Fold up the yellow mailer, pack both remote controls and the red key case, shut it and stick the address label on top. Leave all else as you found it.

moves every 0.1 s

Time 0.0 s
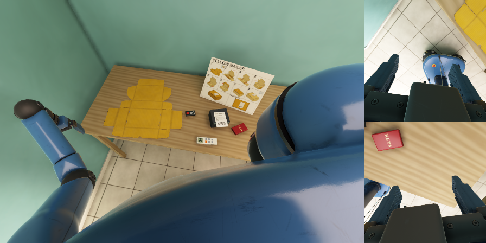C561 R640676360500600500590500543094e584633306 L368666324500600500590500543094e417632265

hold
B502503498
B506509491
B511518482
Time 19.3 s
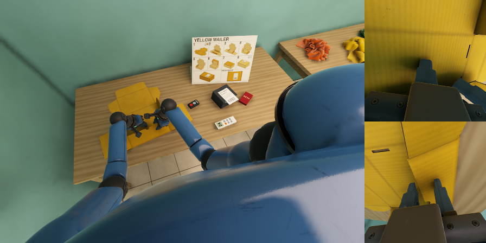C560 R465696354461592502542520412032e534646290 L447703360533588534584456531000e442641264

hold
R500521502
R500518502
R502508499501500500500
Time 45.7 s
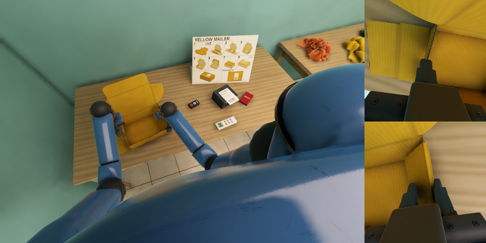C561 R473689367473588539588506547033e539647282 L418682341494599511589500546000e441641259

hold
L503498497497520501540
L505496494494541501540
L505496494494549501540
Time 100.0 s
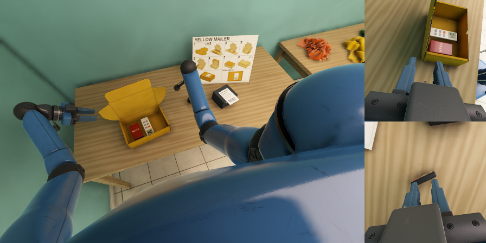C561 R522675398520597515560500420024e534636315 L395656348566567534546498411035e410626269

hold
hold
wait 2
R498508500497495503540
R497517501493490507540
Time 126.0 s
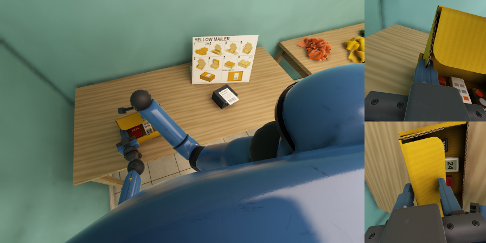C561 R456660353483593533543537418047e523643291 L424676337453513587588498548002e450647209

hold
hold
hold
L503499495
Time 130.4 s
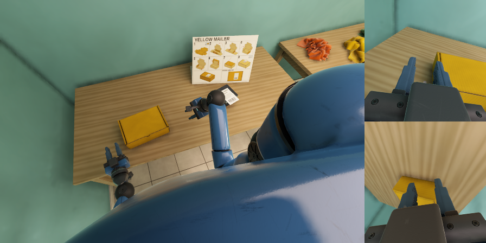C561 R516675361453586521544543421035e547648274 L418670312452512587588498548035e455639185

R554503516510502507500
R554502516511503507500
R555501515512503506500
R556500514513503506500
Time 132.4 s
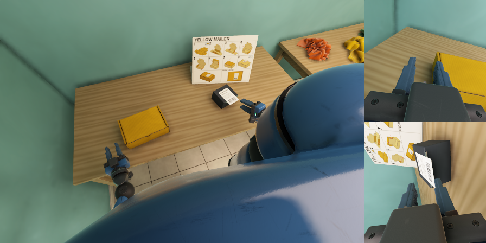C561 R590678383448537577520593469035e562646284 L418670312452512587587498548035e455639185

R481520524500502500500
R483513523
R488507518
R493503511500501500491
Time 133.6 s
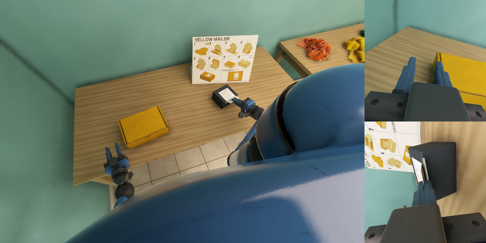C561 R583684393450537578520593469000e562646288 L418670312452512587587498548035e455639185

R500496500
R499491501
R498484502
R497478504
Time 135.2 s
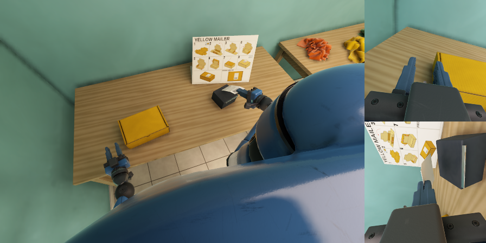C561 R583662393450537578520593469000e561646286 L418670312452512587587498548035e455639185

hold
hold
hold
R478502497494501500500 L500499509498498497465
R455503493489503501500 L500500519494496494500
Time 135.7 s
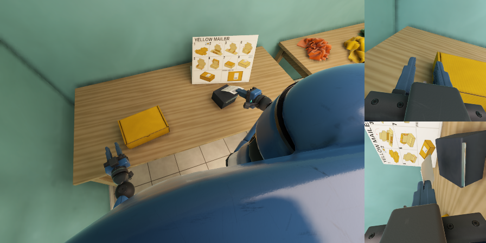C561 R579662392450540577520592465000e558647285 L418670314451514586587497550035e454640186

R446502491488504500500 L500501524491495492500
R446501490489504499500 L501502524488496491500
R447501489490504498500 L503502524484499491500
R449501489491503498500 L505502524482501492500
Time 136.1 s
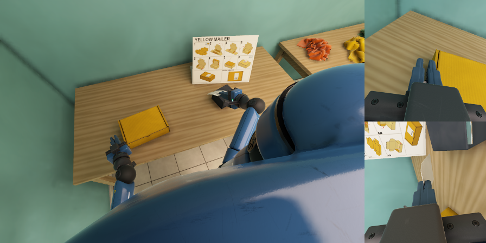C561 R555663388456554572518584448000e550648274 L419670324450535579583496555002e452645198

R450500489492503498500 L506502524480505493500
R449500488494503497500 L506502523478510494500
R449500487495503497500 L506500523477516495500
R449500486496502498500 L507500522477521496500
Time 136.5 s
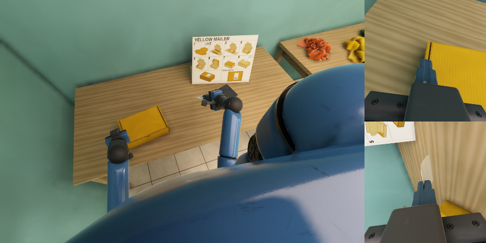C561 R532663382463563568519577439000e547648266 L421671335465563569590504543000e451648217

R449500485498502498500 L507499521478527497500
R450500483 L507497520479532497500
R450500481501501499500 L508495519481537497500
R451499480503501499500 L509495517485541497500
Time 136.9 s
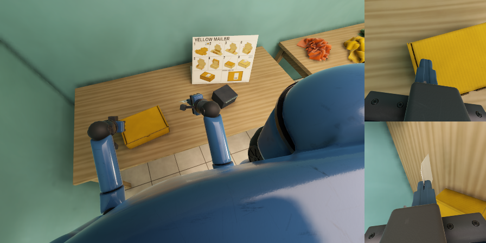C561 R510663375467565568520576438000e551648261 L424670344498584554600507494000e446647240

R451498479504500500500 L508494514489543497500
R451498479505498500500 L506493512492540496500
R451498478507498499500 L503495507496525497500
R451498478508498500500 L501498501499509499500
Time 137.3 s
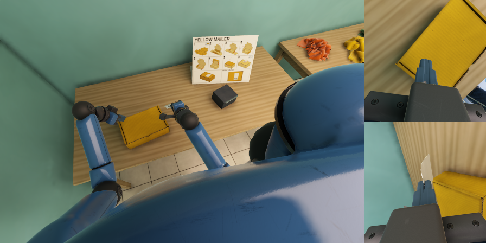C561 R491663366467560572521580443000e556648261 L426667349526589537584499445000e438641258

R451497477508497501500
R451497477509497501500
R451500477509498502500
R452503477508498504500 L500500501
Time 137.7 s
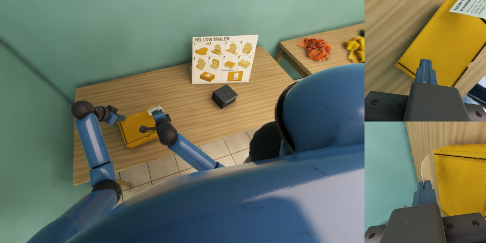C561 R466662355464548580522588457000e554648267 L426667349528589536581498442000e437641258

R452504476508498505500
R456505476508497505500
R474512484
R493519495
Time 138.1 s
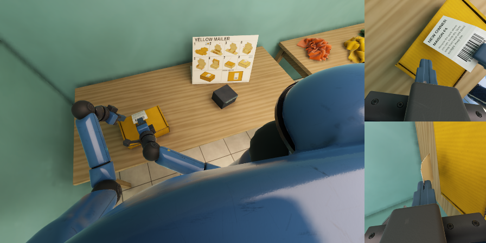C561 R449665345459538583517593467000e549649271 L427667349528589536582498442000e438641258

R501524499
R503526498
R503525495
R504522493500500500500 L502501501
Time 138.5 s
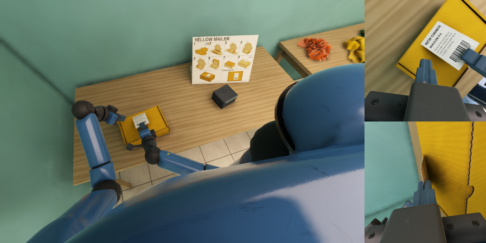C561 R449676344458538583517593467000e549649270 L427667349527589536582498442000e437641258

R503518493 L512503508
R503514495 L523506516
R502509498 L528508519
R502504499 L529510519
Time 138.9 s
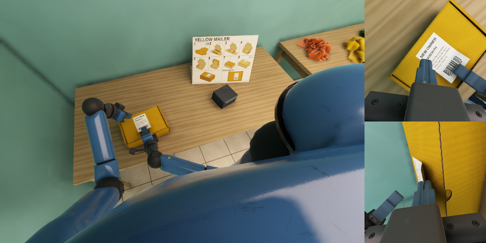C561 R451683342458537583517593467000e551648270 L435670355527589536582498442000e440641261

L527515516
L523517513
L514511507
R500500500
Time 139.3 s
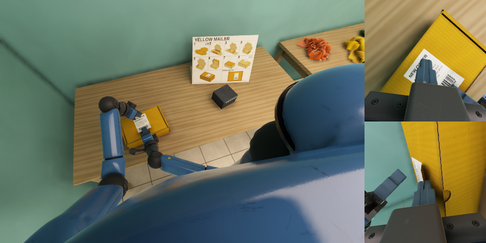C561 R451683342458538583517593467000e551648270 L444676361527589536582498442000e443640263

hold
hold
L500510500
L500521500
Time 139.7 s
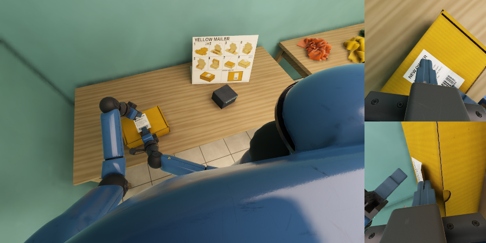C561 R451683342458537583517593467000e551648270 L444678361527589536582498442000e443640263

L500521500
R500499500500500500513 L499514500
R500497500 L499507500
R500495500500501500500
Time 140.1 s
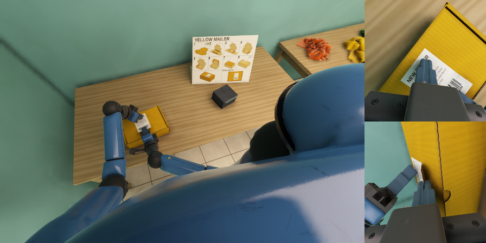C561 R451683342458538583517593466003e550649271 L444683362528589536581498442000e443640262

hold
R501498498
R504499498
R509499497
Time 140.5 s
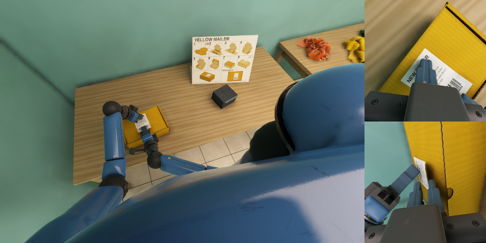C561 R451681342459538583517593466013e551648271 L444683362528589536582498442000e443640263

R519499497
R529498499 L500504500
R536493506499500500500 L500497500499500501500
R539489511498500499500 L501490497
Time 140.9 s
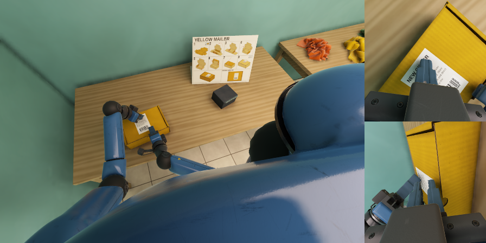C561 R464680342459538583517592466013e562647266 L444683361527589536582498442000e443640262

R540487512497500498500 L507489484
R540486511497500498500 L513496472
R541486510498500499500 L511506478
R541486510498501499500 L504513492
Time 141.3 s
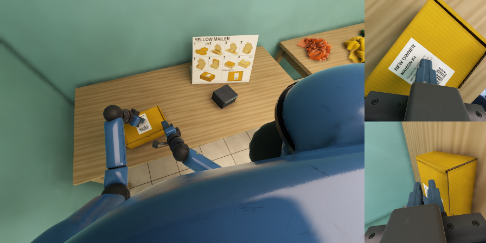C561 R479675346459543581519590462013e572644255 L448681353527590536582499442000e445643254

R541487511497501498500 L500511500
R537489512497500498540 L499504501
R522493508499500499540 L500496501
R507498503500500500540 L501489498
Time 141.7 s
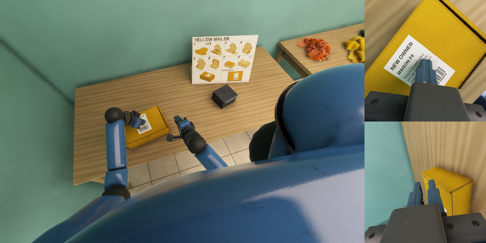C561 R496669351461547579521588458013e571641244 L448683353527590535582498442000e445644254

R500500500500500500540 L508489484
R500500499500500500540 L514496471
R500499499500500500527 L511506478
L504513492
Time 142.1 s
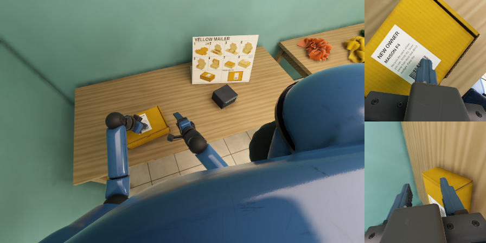C561 R497669351460547579521588458053e571641243 L453682345527590536582499442000e447646246

L500511500
L499504501
L500495501
L500486501
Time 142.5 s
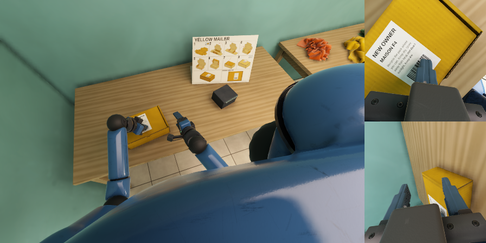C561 R497669351460547579521588458060e571641243 L453683344527590535582498442000e448646246

L500476500
L497471497500500500540
L480475486500500500540
L461482475500500500540
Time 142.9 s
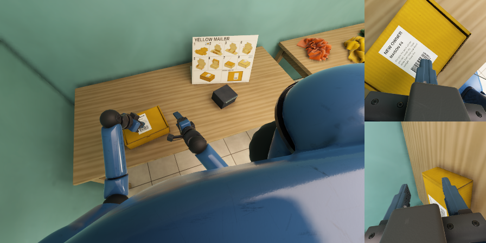C561 R496669351460547579521588458060e571641243 L449672342527589536582499442000e446646246

L453486469500500500540
L452486468500500500540
L452485468500500500534
L456486470
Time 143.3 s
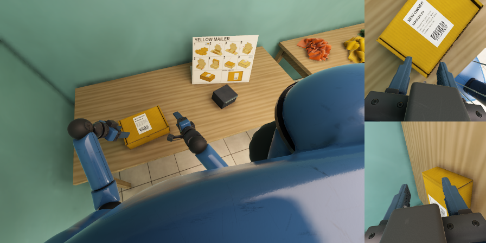C561 R497669351460547579521588458060e571641243 L428666328527589536582499442055e443647241

L474492482499500500500
L491498494
hold
hold
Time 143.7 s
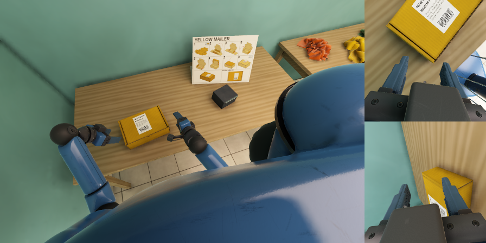C561 R497669351460547579521588458060e571641243 L421663323527589536582498442060e441647240

hold
hold
hold
hold
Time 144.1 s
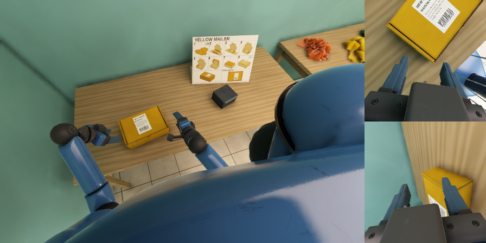C561 R496669351460547579521588458060e571641243 L421664323527589535582498442060e441647240

hold
hold
hold
hold
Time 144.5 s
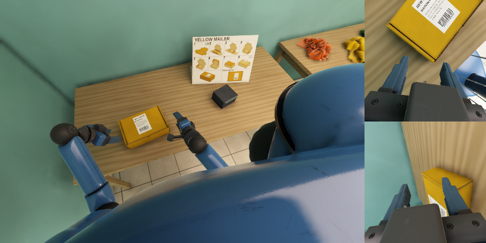C561 R496669351460547579521588458060e571641243 L421664323527590535582498442060e441647240

done
